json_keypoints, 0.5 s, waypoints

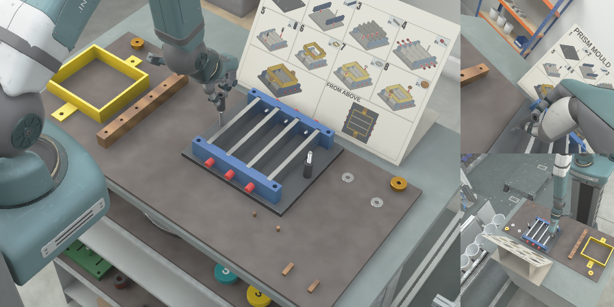R 546 43 105, 4 0 -100, 100 6 4, 4, tips 15 34 124, 16 60 125, 6 45 63. Base. Camera -243 -623 1079, 52 42 -74, 63 -78 0
{"arm": {"points": [541.8, 43.0, 224.8, 534.3, 42.6, 104.4, 558.0, 43.9, 105.3], "thumb": [15.3, 33.6, 123.8], "index": [15.6, 60.2, 124.6], "middle": [6.3, 44.6, 63.1]}, "base": [0.0, 0.0, 0.000]}

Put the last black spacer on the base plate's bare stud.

{"arm": {"points": [542.4, 43.0, 180.8, 536.5, 42.7, 60.5, 556.5, 43.7, 61.2], "thumb": [16.6, 44.5, 120.0], "index": [17.2, 49.6, 120.9], "middle": [6.3, 44.6, 63.0]}, "base": [0.0, -0.1, 0.000]}
